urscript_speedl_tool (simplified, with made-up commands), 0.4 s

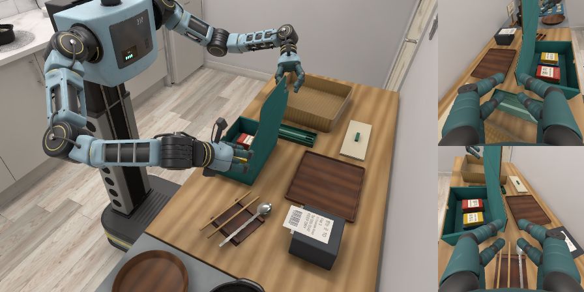R 61 533 583, 69 52 51, 67 -20 -71, 21, tips 19 -18 131, 19 19 131, -19 18 131, -19 -18 131. L 255 533 954, -3 52 -85, -97 19 15, 20, tips 19 18 131, 19 -18 131, -19 -18 131, -19 18 131. Base. Camera 730, 0 65 76, 100 0 0

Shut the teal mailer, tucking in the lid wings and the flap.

right: speedl(in_tool([-0.004, -0.037, 0.093, 0.00, 0.00, -0.04]), a=5)
right: rq_move(207)
right: set_thumb([0.000, 0.000, 0.000])
right: set_index([0.000, 0.000, 0.000])
right: set_middle([0.000, 0.000, 0.000])
right: set_ring([0.000, 0.000, 0.000])
left: speedl(in_tool([-0.002, 0.039, 0.095, 0.02, -0.01, 0.03]), a=5)
left: rq_move(208)
left: set_thumb([0.000, 0.000, 0.000])
left: set_index([0.000, 0.000, 0.000])
left: set_middle([0.000, 0.000, 0.000])
left: set_ring([0.000, 0.000, 0.000])
set_base([0.000, 0.000, 0.000])
